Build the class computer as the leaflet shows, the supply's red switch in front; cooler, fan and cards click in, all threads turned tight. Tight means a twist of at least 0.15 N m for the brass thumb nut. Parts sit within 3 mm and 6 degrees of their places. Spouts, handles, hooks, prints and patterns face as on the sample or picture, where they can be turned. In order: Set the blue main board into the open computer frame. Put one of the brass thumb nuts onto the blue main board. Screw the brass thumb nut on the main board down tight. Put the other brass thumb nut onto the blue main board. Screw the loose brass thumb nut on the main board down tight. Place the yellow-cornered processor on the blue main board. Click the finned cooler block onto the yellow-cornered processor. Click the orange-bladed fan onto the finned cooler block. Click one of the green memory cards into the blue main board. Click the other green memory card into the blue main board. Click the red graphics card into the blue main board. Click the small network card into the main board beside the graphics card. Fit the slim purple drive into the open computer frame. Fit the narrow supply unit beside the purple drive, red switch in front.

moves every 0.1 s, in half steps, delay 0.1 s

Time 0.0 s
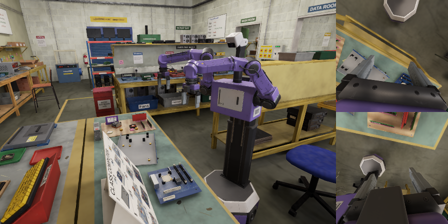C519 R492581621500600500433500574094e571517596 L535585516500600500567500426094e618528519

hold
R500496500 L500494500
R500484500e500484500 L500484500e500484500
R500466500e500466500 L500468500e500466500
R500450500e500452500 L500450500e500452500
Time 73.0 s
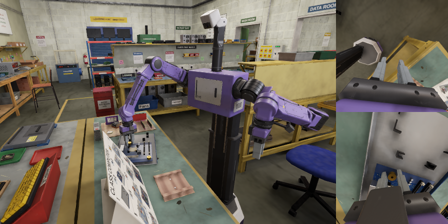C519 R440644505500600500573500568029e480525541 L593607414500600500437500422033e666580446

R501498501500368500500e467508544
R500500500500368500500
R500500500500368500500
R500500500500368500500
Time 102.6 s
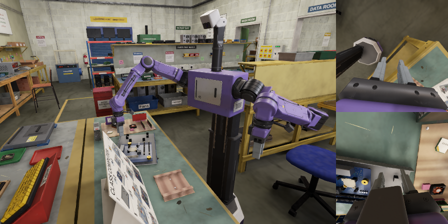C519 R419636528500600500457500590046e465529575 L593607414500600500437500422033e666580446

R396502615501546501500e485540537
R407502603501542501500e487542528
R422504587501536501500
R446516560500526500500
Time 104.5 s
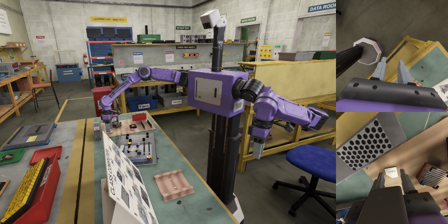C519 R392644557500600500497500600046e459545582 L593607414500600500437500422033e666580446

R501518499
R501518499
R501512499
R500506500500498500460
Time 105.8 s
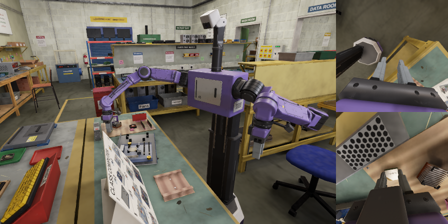C519 R393643556500600500497500600033e460544582 L593607414500600500438500422033e666580446

R574470412501496499500e515444478
R589482390
R597486380499496499500
R601488376499496499500
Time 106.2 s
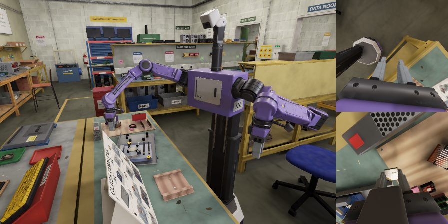C519 R405636542500600501495499600033e463533578 L593607414500600500437500422033e666580446

R604488376499496499500
R604488376499496499500e529468428
R603488378500496500500e532476428
R601488376500494500500
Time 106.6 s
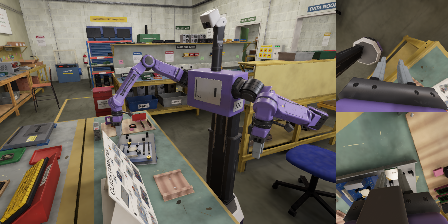C519 R423634519500600500493500600033e468525566 L593607414500600500438500422033e666580446

R597488380
R586490395499496499500
R571498417
R545520446
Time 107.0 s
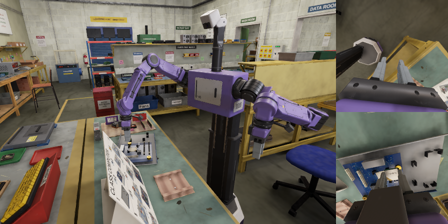C519 R441632498499600501490499599033e475522552 L593607414500600500438500422033e666580446

R524544473
R509552489
R500544497
R500526500
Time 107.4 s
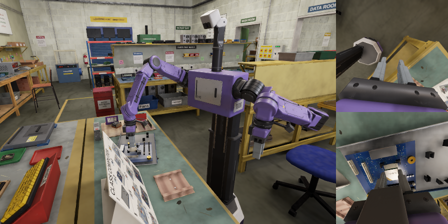C519 R447638491500600500489500599033e477526545 L593607414500600500437500422033e666580446

hold
hold
hold
R499500501
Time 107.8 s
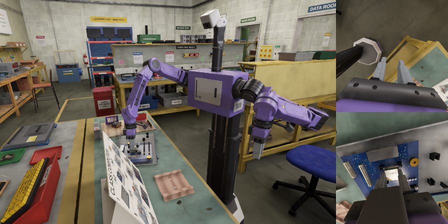C519 R447641491500600500489500599033e476528544 L593607414500600500437500422033e666580446

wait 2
R500504500500498500500
R501510501501496501500
R501514501
R500514500
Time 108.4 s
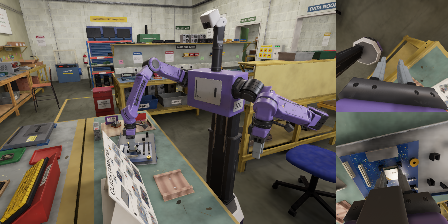C519 R447642491500600500488500599033e476529544 L593607414500600500438500422033e666580446

hold
hold
hold
hold
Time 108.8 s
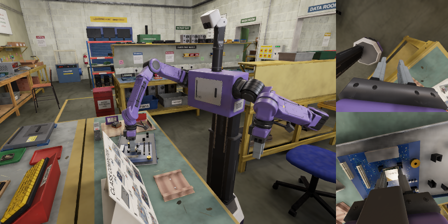C519 R448644491500600500488500599033e476530543 L593607414500600500437500422033e666580446

R500504500500500500513
hold
hold
hold
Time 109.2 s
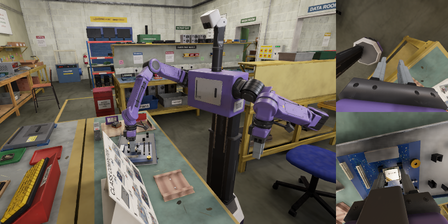C519 R448644491500600500488500599046e476530543 L593607414500600500438500422033e666580446

R500494500
R500480500
R497464508500498500500e496478522
R489450521499494499500e494466538
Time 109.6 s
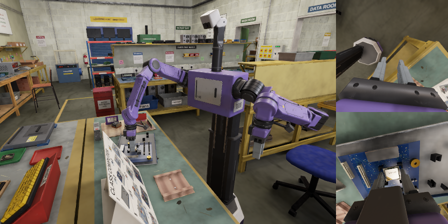C519 R447642491500600500488500599046e476529543 L593607414500600500438500422033e666580446

R475450547499488499500e486464556
R458464579500478500500e478470571
R445478606500470500520
R437486624500464500500
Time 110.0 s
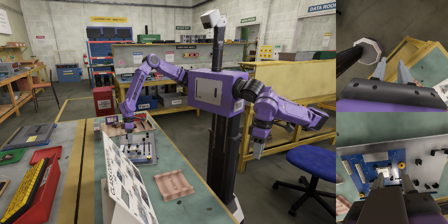C519 R442634500500600500478500598046e474523552 L593607414500600500437500422033e666580446

R431490632500462500500
R431490635501462499500
R432490634501462499500e480510615
R431488632503462500500e486516615
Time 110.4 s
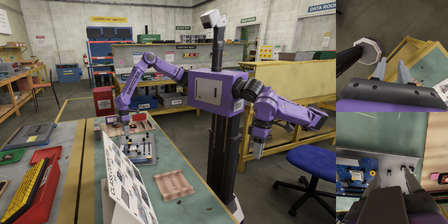C519 R430632524500600499456501590066e469521571 L593607414500600500437500422033e666580446

R429488634501462501500
R429488634501462501500
R431490635500462500500
R431488635501462501500e507536591
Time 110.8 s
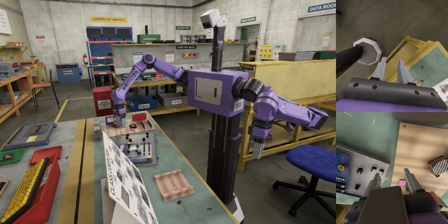C519 R417630548500600499435500576066e467525592 L593607414500600500437500422033e666580446

R431488632501464501500e509540581
R432490631503464500500e509544570
R437492619503466500500
R447494599501472501500
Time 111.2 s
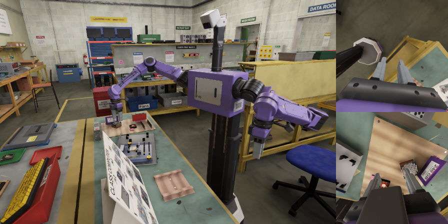C519 R404628572500600499419500559066e468532608 L593607414500600500438500422033e666580446

R461510570501480501500
R478532541501488501500
R489548518
R496548504
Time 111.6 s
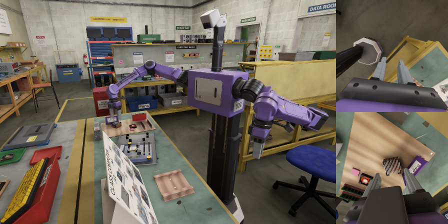C519 R398631584500600500413500549066e468538612 L593607414500600500438500422033e666580446

R497534500500500500500
R500516500
hold
hold
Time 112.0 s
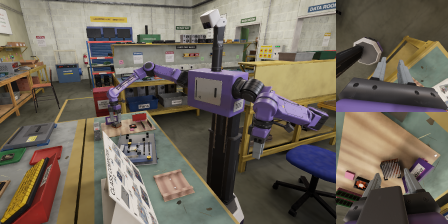C519 R398637585500600500413500549066e466541610 L593607414500600500438500422033e666580446

hold
hold
R500508497
R500518494
R500532494
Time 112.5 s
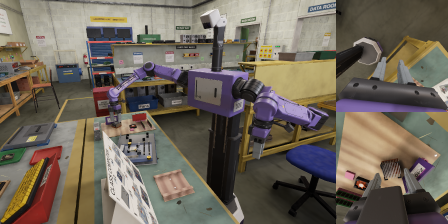C519 R398637584500600500413500549066e466541610 L593607414500600500437500422033e666580446

R500542497
R500540497
R500530500
hold
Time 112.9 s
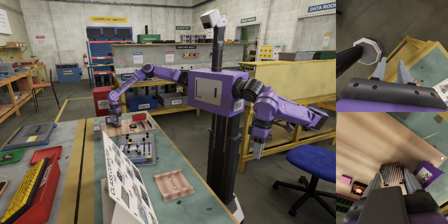C519 R398644584500600500413500549066e464544608 L593607414500600500437500422033e666580446

R500506500500500500460
R500500500500500500460
R500500500500500500460
R500500500500500500490
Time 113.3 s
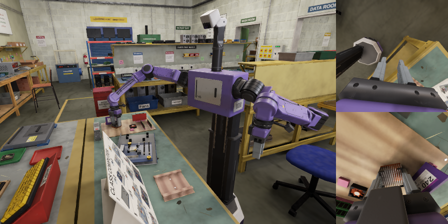C519 R398646584500600500413500549054e464545607 L593607414500600500437500422033e666580446

R500498500500500500490
R500488500500500500490
R501472499
R506452489500504500500e512480519
R516442472500508500500
R531450442500516500500
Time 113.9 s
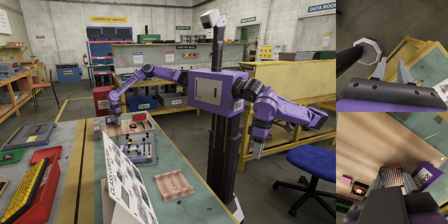C519 R398642583500600500413500549054e465543609 L593607414500600500437500422033e666580446

R547466409500524500500
R560480384501532499500
R567486372501538499500
R571488366500540500500e498450426
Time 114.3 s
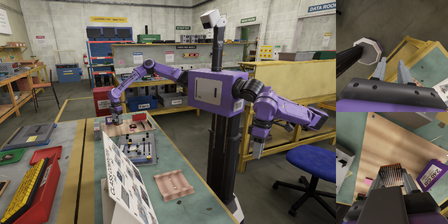C519 R405634569500600500421500561054e466534605 L593607414500600500438500422033e666580446

R572488365499540499500e500456419
R572488365497540500500e503462414
R572486365499538499500e508464404
R572488365499538499500e512468400
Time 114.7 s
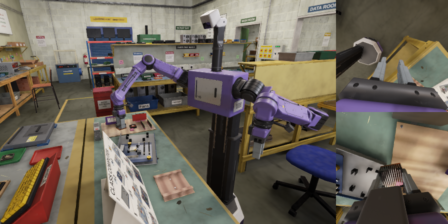C519 R418632545500600500438499579054e466525590 L593607414500600500437500422033e666580446

R572486365499538499500e517474396
R572488365500540500500e524478395
R571488366500540500500
R569486368499538501500
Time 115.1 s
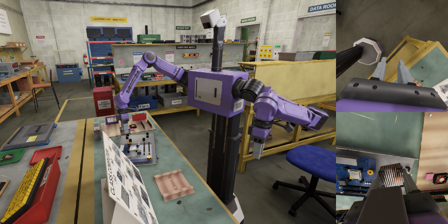C519 R431630520500600501459499591054e469520571 L593607414500600500437500422033e666580446

R566488373497536500500
R557492392497532500500
R545500416499524499500
R528522450500516500500
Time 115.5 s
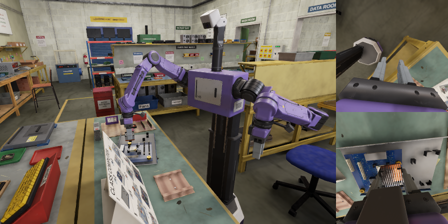C519 R443628497500600500481500598054e476519553 L593607414500600500437500422033e666580446

R513542475
R502550493e491532484
R499542499
R500524500
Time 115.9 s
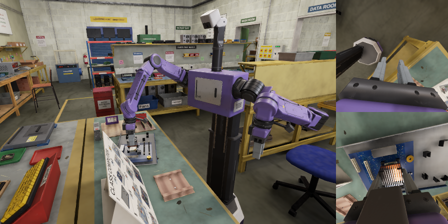C519 R447634491500600501488499599054e478524546 L593607414500600500437500422033e666580446

hold
hold
hold
R499500501
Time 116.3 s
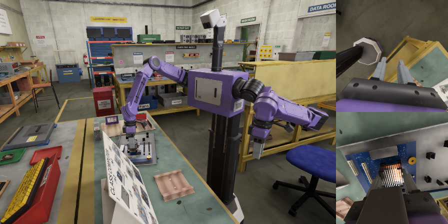C519 R447637491500600500488500599054e477526545 L593607414500600500438500422033e666580446

hold
R500506500
R503514500
R503524500
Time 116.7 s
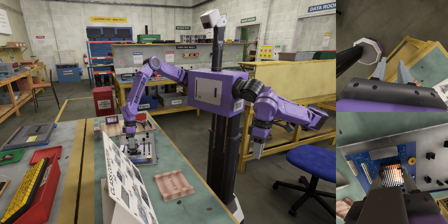C519 R447638491500600500488500599054e477526545 L593607414500600500438500422033e666580446

R501530501
R500532500
R500538503
R500540503
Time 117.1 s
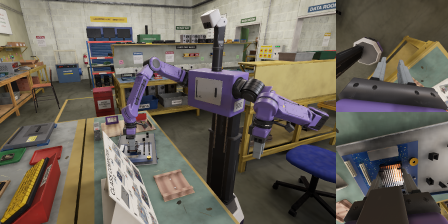C519 R447640491499600500488500599054e476528544 L594607415500600500437500422033e666579446

R500538503
R499528501
R499516501
R499506501
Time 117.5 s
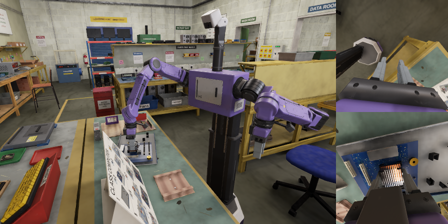C519 R448641491499600500488500599054e476528544 L594607415499600500437500422033e666580446

R499496501
R500494500
hold
hold
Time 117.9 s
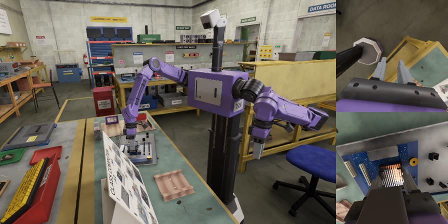C519 R448641491499600500488500599054e477527544 L593607414500600500438500422033e666580446

R500494500501500499512
hold
hold
hold
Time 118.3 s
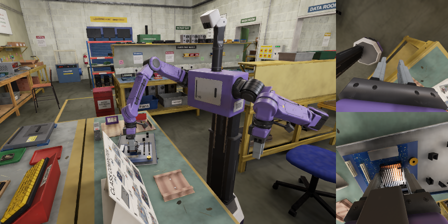C519 R447640491500600500488500599066e477527544 L593607414500600500438500422033e666580446

R500500503
R499488501
R499472501
R500450506500496500500
R501442516500492500500
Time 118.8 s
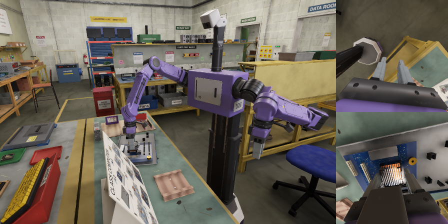C519 R447638491500600500488500599066e477526545 L593607414500600500438500422033e666580446

R492452542500476500500e492464553
R486474574500456500494
R479490611500434500500
R476498635500420500500
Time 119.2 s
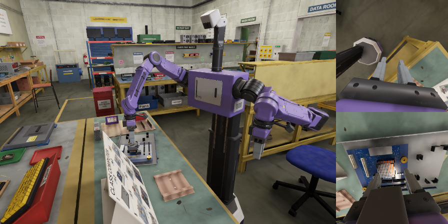C519 R446629497499600500475500597066e476519553 L593607414500600500438500422033e666580446

R474500650501412499500
R475500654501408499500e477504653
R474500656501408499500e485518662
R474502656501408499500e499528666
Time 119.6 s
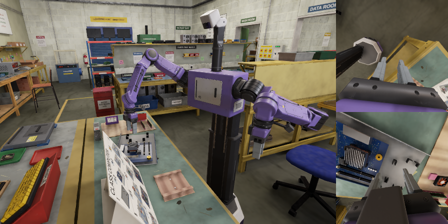C519 R441629523500600500429500571060e471516577 L593607414500600500437500422033e666580446

R472502657503408500500e514536662
R472502657501408501500
R474502656501408501500e542542640
R477504647503410500500e547516597
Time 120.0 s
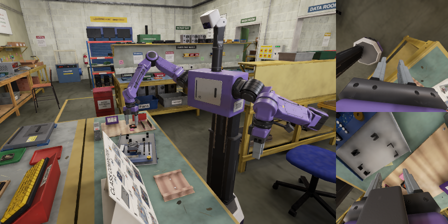C519 R436629551500600499402500520060e472523608 L593607414500600500437500422033e666580446

R481508628503422500500e539486546
R483516604503440500500e524466505
R488538570503462500500e500474476
R491560541503480500500e477492459
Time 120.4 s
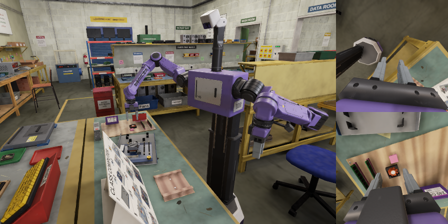C519 R432630574500600499404500471060e480523620 L593607414500600500438500422033e666580446

R495562515e468504456
R497550506e472504460
R499528501
hold
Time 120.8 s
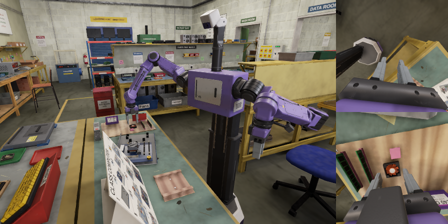C519 R431640579501600500407501462060e475523613 L593607414500600500437500422033e666580446

hold
hold
hold
R499510499
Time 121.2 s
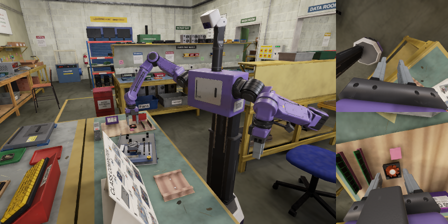C519 R431642579500600500407500462060e474523612 L593607414500600500437500422033e666580446

R499520496
R499528496500498500500
R500528497
hold
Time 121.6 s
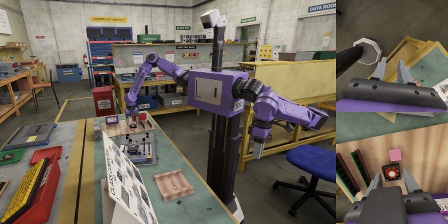C519 R431645579500600500407500462060e473525611 L593607414500600500437500422033e666580446

R500508500500500500460
R500502500500500500460
R500500500500500500460
R500500500500500500490
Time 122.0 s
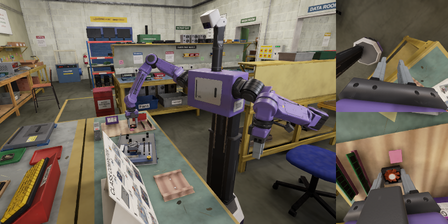C519 R431647579500600500408500462047e472526611 L593607414500600500437500422033e666580446

R500498500500500500490
R500488500500500500490
R500474497
R504460486501502501500
R507454469500504500500
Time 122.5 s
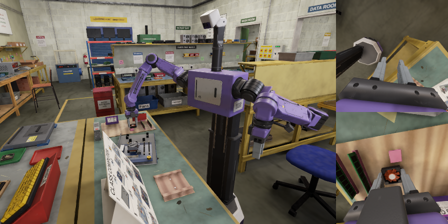C519 R431645578500600500408500462047e473525611 L593607414500600500438500422033e666580446

R512460435500506500500
R515470403500508500500
R522478378500510500500e484480423
R524478362500512500500e485484411
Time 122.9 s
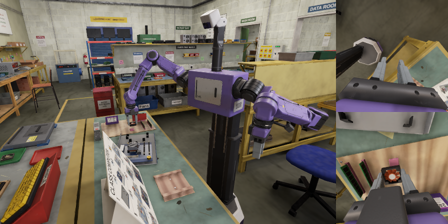C519 R433638569500600500406500465047e473519605 L593607414500600500437500422033e666580446

R526476355499512499500
R527474354499514499500
R527474354497514500500
R527474354497514500500
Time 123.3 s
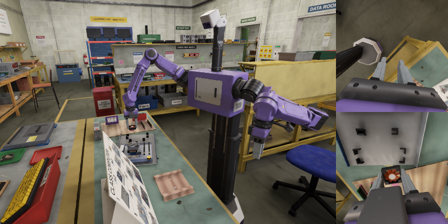C519 R437634543500600501404500472047e471516587 L593607414500600500438500422033e666580446

R526474353497512500500
R525474354500512500500
R524476357500512500500
R524476362499512501500
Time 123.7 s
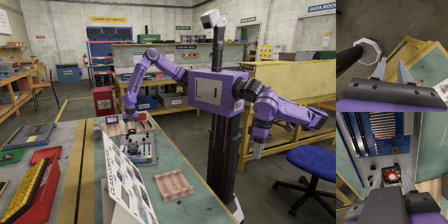C519 R442629517500600501402500480047e473516568 L593607414500600500437500422033e666580446

R522480384497510500500
R516486407497508500500e510520445
R510506442e502524463
R504526469499504501500e497526473
